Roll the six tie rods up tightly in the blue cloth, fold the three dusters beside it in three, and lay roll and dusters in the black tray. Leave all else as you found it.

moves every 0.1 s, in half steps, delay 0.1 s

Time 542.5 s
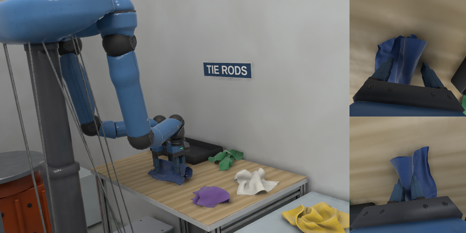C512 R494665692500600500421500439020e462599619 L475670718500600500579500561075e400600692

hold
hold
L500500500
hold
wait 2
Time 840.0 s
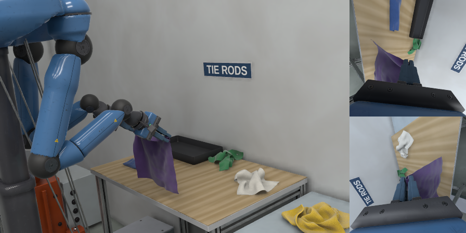C512 R487604623561563547450577461010e395592542 L449604672561563548550422539002e340599658

R482522486498500504500 L482522486497500503500
R482522487 L482522487
R482522487498500504500 L482522487498500504500
R482522486497500503500 L482522486498500504500
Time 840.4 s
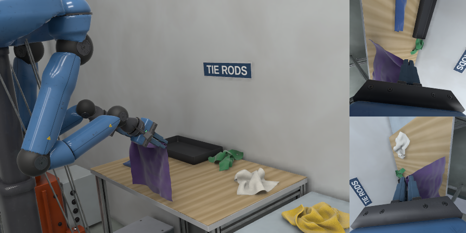C512 R483610619561563547450577461010e390588537 L445610669561563547550423539002e336598661

R484524486495500506500 L483526488495500506500
R485528489493500510500 L485528489491500509500
R487530490490500513500 L487528490491500511500
R487530490490500513500 L487530490490500513500
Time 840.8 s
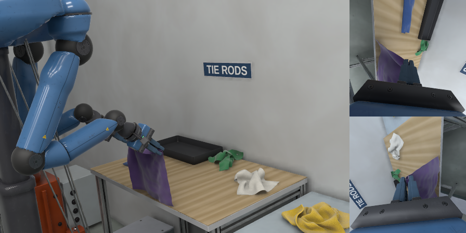C512 R480615616558568545446574459010e388586535 L441615666558568545553427542002e334597662

R487528490491500511500 L487530490490500513500
R489526491491500511500 L489526491492500512500
R494516495 L492514494
hold
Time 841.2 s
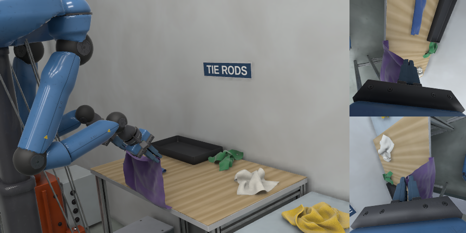C512 R477622614551576540440565453010e389587536 L438622664551576540560435547002e334597662

R498500499 L500500500499500502500
hold
L500500500
hold
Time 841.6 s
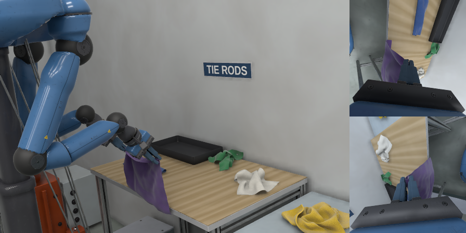C512 R476623614551577539439564453010e389587536 L438623663550577539561436547002e334598662

hold
hold
hold
hold
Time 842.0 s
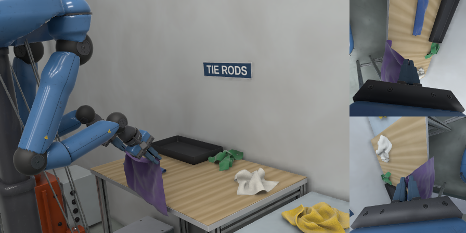C512 R476623614551577539439564453010e389587536 L438623663550577540561436547002e334598662

hold
hold
hold
hold
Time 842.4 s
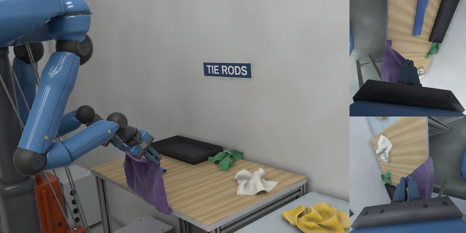C512 R476623614551577539439564453010e389587536 L438623663550577540561436547002e334598662

hold
hold
hold
hold
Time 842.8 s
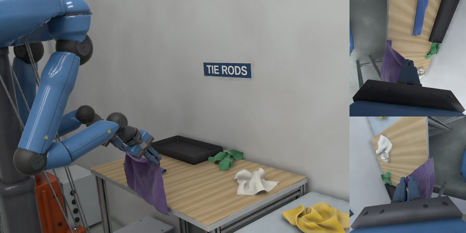C512 R476623614551577539439564453010e389587536 L438623663550577540561436547002e334598662

hold
hold
R491508491491500511500 L490508493491500511500
R481518485483500523500 L479518484481500522500
R475520482479500528500 L476520481479500528500
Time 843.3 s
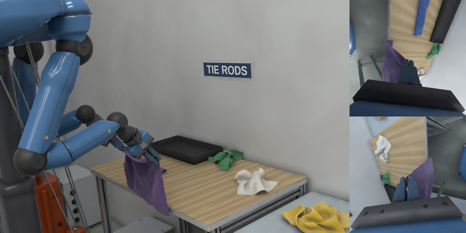C512 R476623613548579537437561451010e390587536 L437623663548579537563439549002e335598661

R477518483480500526500 L479518482480500526500
R487510490488500517500 L487510490488500517500
hold
hold
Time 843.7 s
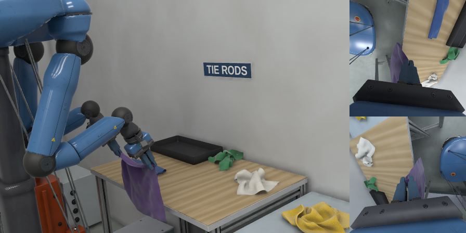C512 R471627610534590526428543445010e394591541 L433627659533591526572458556002e339599659

hold
hold
R500500500
hold
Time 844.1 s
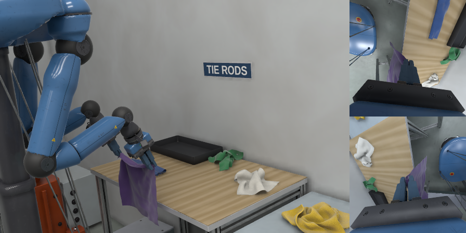C512 R471627610533591526428542445010e394591542 L433627659533591526572458556002e339599658

hold
R513502510 L513504510
R526506520 L528506521
R534508526 L534506526
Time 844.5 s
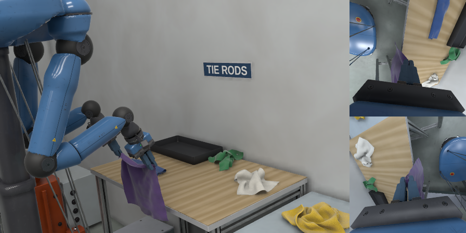C512 R472627611534591526428543445010e395592543 L434627660533591526572458555002e340599658

R536506527 L536506527
R536508527 L534508526
R534508526 L534508526
R532508525 L532508525
